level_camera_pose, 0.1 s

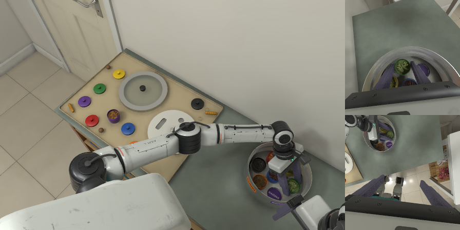R 261 653 63, 0 100 0, 46 0 -89, 128. L 412 974 290, 34 85 -41, -77 0 -64, 59. Base. Camera 1808, -2 85 53, 100 3 0
R565663266500600500546500411128 L603743322534585459423500436059 B500500500

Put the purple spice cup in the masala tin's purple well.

L603738322
